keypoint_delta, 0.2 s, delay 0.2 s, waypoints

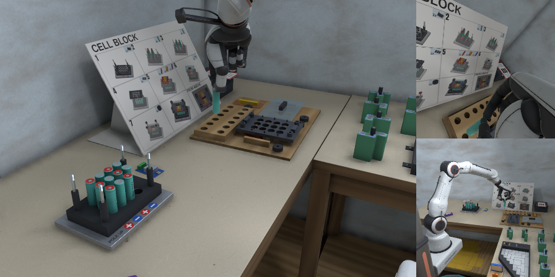R 24 323 943, 0 100 2, -9 -2 100, 2, tips 25 49 155, 26 82 157, 9 64 90, -14 61 80, -31 59 73. Base. Camera 469, 0 44 90, 100 0 0

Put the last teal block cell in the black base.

R450480411498499502500499493t501508496i501493496m500500500r500500500l501500500 B499500500
